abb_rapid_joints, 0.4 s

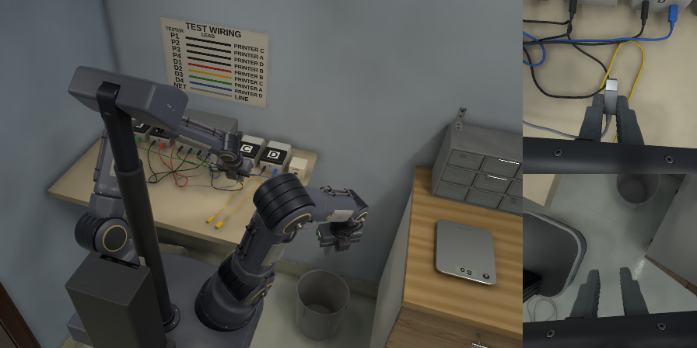R joints 28 -9 -10 125 -8 48 -66, 275 -381 136, 18 10 -98, 49 -87 0, 22. L joints -18 46 20 97 -67 48 77, 523 -11 91, 42 0 -91, 0 -100 0, 13. Torso joints 517. Base. Camera -547 -408 1116, 72 21 -66, 31 -95 3
T_ROB_R: MoveAbsJ [28.4,-9.4,-10.3,124.8,-8.0,47.9,-65.8], vmax, fine, tool0;
T_ROB_R: g_MoveTo 21.5;
T_ROB_L: MoveAbsJ [-17.6,46.1,19.9,96.8,-66.9,47.5,76.9], vmax, fine, tool0;
T_ROB_L: g_MoveTo 13.2;
Set_torso [516.6];
Set_base [0.0,0.0,0.0];

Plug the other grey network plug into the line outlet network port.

T_ROB_R: MoveAbsJ [28.4,-9.6,-10.1,125.0,-8.1,47.9,-65.5], vmax, fine, tool0;
T_ROB_L: MoveAbsJ [-17.5,46.0,19.9,97.0,-66.9,47.4,76.9], vmax, fine, tool0;
T_ROB_L: g_MoveTo 0.1;
Set_base [0.0,-60.4,0.1];
